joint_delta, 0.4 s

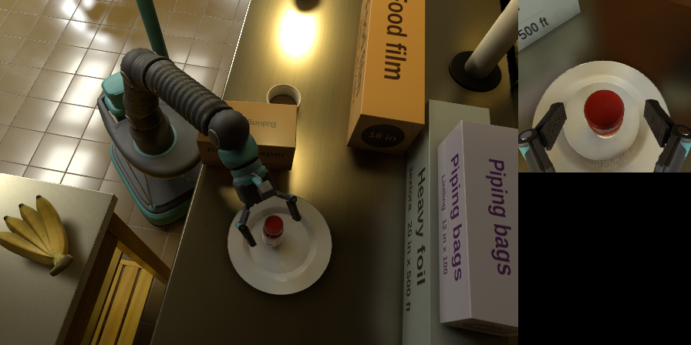R joints -8 19 56 -12 53 -166, 771 58 995, 80 -5 -60, -7 -100 0, 96. Torso joints 154. Camera 939 -105 1760, -35 25 -90, 56 83 1

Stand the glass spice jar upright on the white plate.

R492464500497537501500
